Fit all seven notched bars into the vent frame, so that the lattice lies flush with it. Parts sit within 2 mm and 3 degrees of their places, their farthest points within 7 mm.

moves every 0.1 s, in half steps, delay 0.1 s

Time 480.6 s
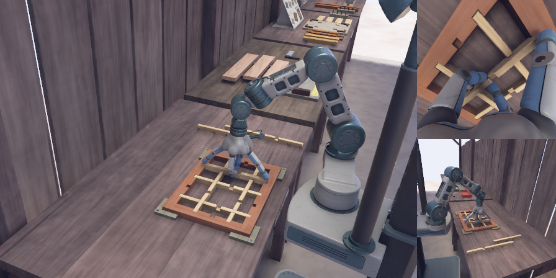C530 R535712556499600498462497408008t500488656i621500641m500515656r380500641e594606554

R496502502500506500500
R494498502
hold
R494500502
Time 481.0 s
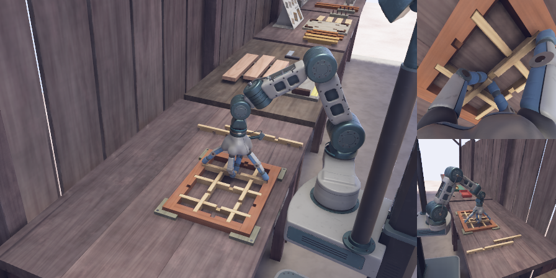C530 R535713556499600497460497408008t500488657i620500642m500515656r380500641e594606554

R498504500
R500506500500498502500
R502510500
R502510500500498500500
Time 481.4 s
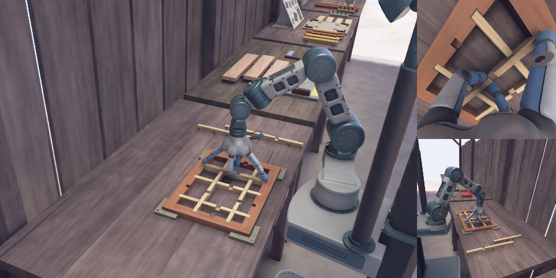C530 R534714557499600497461497408008t500488657i620500642m500515656r380500641e594606554

R502510500
R500512500
R502512500
R502512500
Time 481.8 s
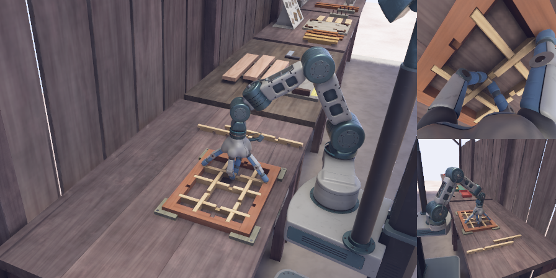C530 R535715556499600497461497408008t500488657i620500642m500515656r380500641e593607555

R502514500
hold
hold
R502506500t500510495i496500503m500482490r504500503
